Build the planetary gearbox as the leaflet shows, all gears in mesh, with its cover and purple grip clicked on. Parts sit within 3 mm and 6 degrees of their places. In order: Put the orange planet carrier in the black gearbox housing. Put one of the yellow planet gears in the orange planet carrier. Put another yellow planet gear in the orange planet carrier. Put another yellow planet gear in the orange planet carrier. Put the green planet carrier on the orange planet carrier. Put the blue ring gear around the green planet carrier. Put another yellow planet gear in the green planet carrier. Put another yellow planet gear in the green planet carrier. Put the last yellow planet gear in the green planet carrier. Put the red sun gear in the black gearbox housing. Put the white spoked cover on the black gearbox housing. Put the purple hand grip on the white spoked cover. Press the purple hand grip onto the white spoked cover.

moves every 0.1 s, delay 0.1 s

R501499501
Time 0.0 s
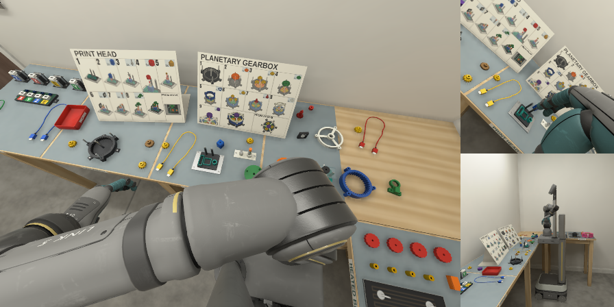C563 R443589265500600500519500598080t513490603i518589604m503590605e517547259

B497503500
B490511500
B481522500
B471533500
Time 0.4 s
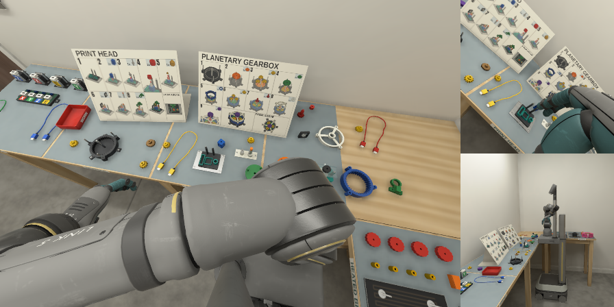C563 R442589264500600500519500598080t513490603i518589604m503590605e516547259

B463542500
B458548499
B456550499
B457549499
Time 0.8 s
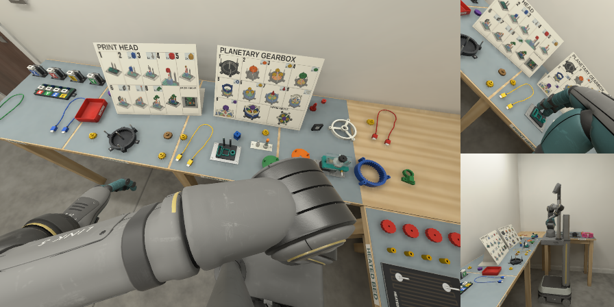C563 R442589265500600500519500598080t513490603i518589604m503590605e519547260

B460545500
R503499501 B466539500
B474530500
B484519500
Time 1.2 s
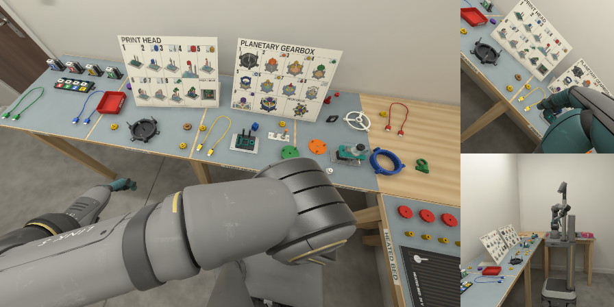C563 R443589265500600500519500598080t513490603i518589604m503590605e519546260

B494509500
B499508500
B501518500
B500532500
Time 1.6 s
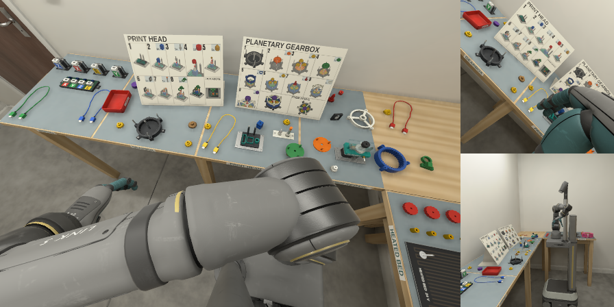C563 R443589265500600500519500598080t513490603i518589604m503590605e517546258

B500545500
B500554500
B500562500
B500568500
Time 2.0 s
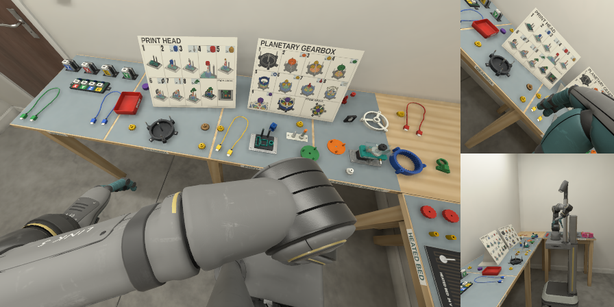C563 R443589265500600500519500598080t513490603i518589604m503590605e519547258

B500571500
B500572501
B500569501
B500565500
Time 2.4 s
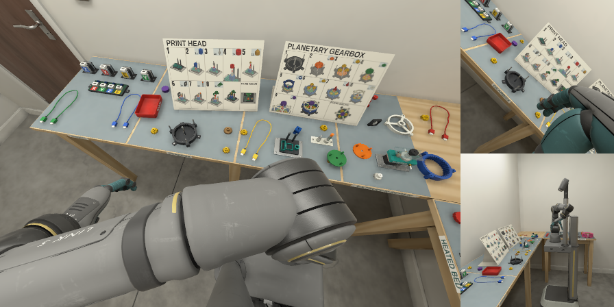C563 R443589265500600500519500598080t513490603i518589604m503590605e520547258

B500558500
B500549500
B500538500
B500525500
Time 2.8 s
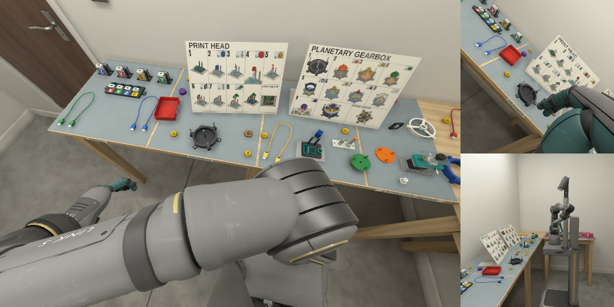C563 R443589264500600500519500598080t513490603i518589604m503590605e519546258

B500513500
hold
hold
hold
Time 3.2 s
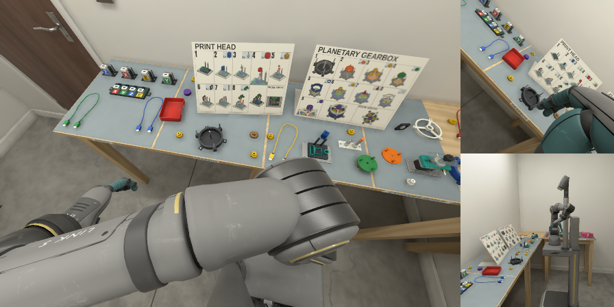C563 R443589264500600500519500598080t513490603i518589604m503590605e517546258

hold
hold
Rm500497500
Ri498500500m500480498
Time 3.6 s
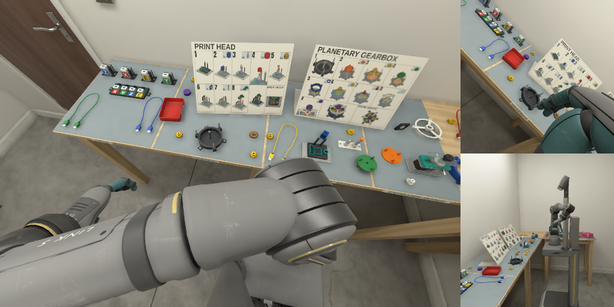C563 R443589265500600500519500598080t513490603i518589604m503589605e517547259

Ri496500500m501457483
Ri495500500m502453463
Rm501470463
Rm501489477
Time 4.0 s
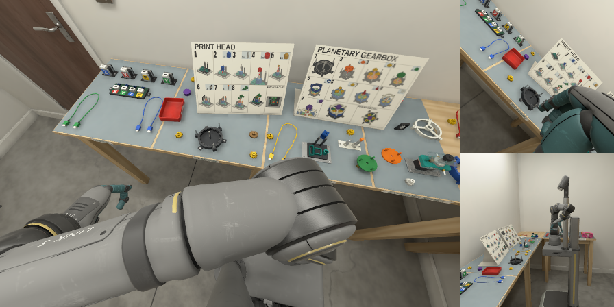C563 R443589265500600500519500598061t513490603i513588604m505539574e516547259

hold
Rm500499495
R502499501t500501501i500498501
R509501508t500507501i500493501
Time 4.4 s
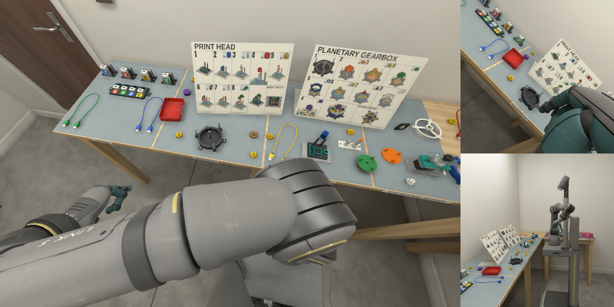C563 R443589265500600500519500598060t513490603i513587604m505537564e516547259

R518502516500501500500t500511501i500488501
R532505529500502500500t500512501i500488500
R543507539500503500500i500490500
R551508546500504500500t500506499i500490500
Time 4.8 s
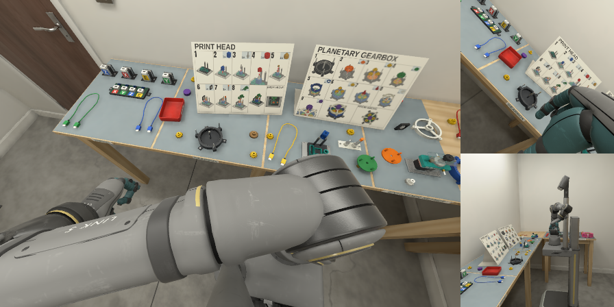C563 R448590270500600500520500598042t513501606i513574606m505537563e522545259

R555509549500504500500t500504498i500489500
R556509549500505500500t500508499i500489499
R556510550500504500500t500510500i500489500
R556509550500504500500t500511500i500495500
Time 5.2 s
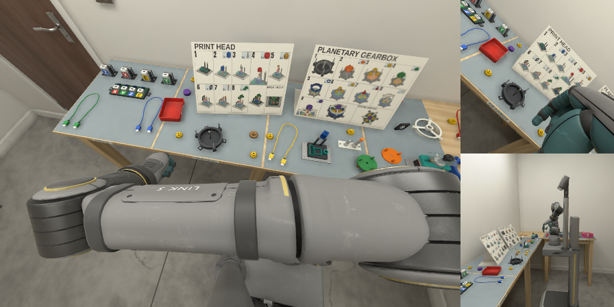C563 R465593285500600500524500597028t513508604i513561605m505537562e538541254

R556509550500504500500t500511500i500496500
R556509550500504500500t500507500
R556510550500504500500t500507499i501489498m500500499
R555510549500504500500t499500500i500499500m501500500
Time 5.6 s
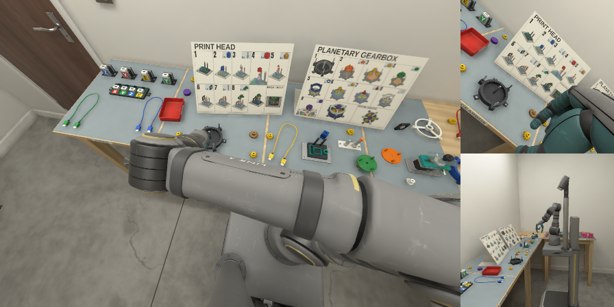C563 R482597301500600500528500596014t513520605i513556605m505537562e550541248

R555510549500504500500t500502500i500499500e516504491
R555510549501504499500t501517495i502487495m500500499e512503494
R556510550501504499500t500501500i500502500m499500500
R556510550501504499500t500499501i499505501
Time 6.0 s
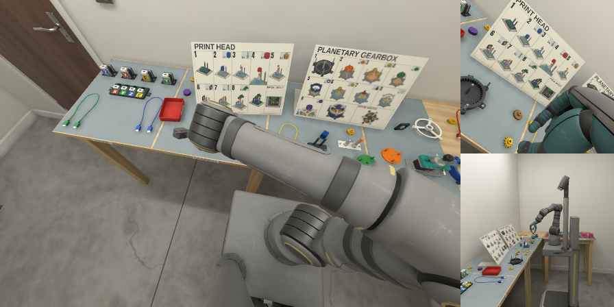C563 R500600317500600500532500595001t513529603i514547603m506537562e556543244

R556510549500505500500m500500501
R557510547500505500500
R558511546500505500500t500499500
R559511545501505500500
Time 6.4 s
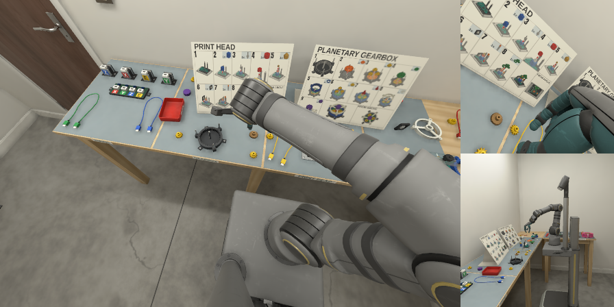C563 R517603332500600499537501593010t513523605i513555605m505537563e556543244

R560511543501505500500
R562512541501505500500
R564512539501505499500
R565513536501505499500
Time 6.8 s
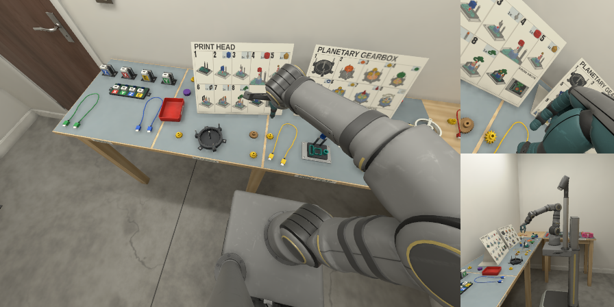C563 R536607345499600499542501591010t513523604i513555605m505537563e553542248

R566513534501505499500
R567514531501506500500
R568515528501506500500
R569515525501506500500
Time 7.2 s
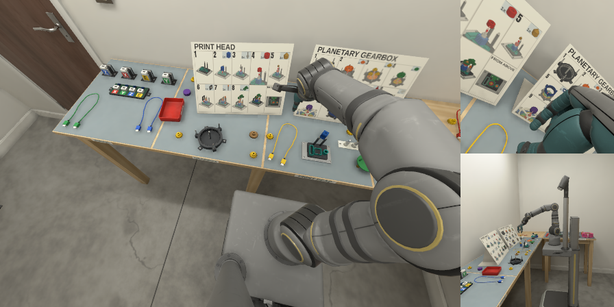C563 R560612357500600500548500588010t513523604i513555605m505537563e548541258

R570515521500506499500
R571515518500507499500
R572516514500507499500
R572517510501507499500
